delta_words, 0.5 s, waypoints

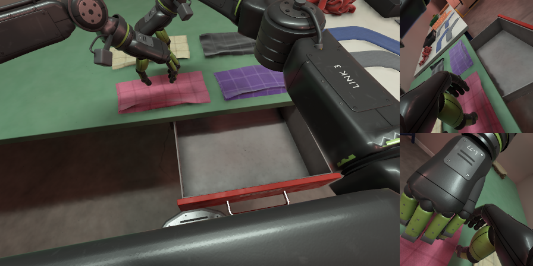R -136 396 492, -1 100 0, -97 -1 -24, 48, tips 15 15 124, 21 78 125, 4 78 125, -12 79 121, -28 81 109. L -111 393 397, -2 100 6, -97 0 -24, 48, tips 15 -15 124, 21 -78 125, 4 -78 125, -13 -79 122, -27 -81 109. Base. Head -10 60. Camera 1322, 0 87 50, 100 0 0

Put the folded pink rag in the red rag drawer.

R right 1 down 55 tipaway 0t500500500l501499500 L down 55 open 1t500499500i500500500m500500500r500501499l500500500 B500500500
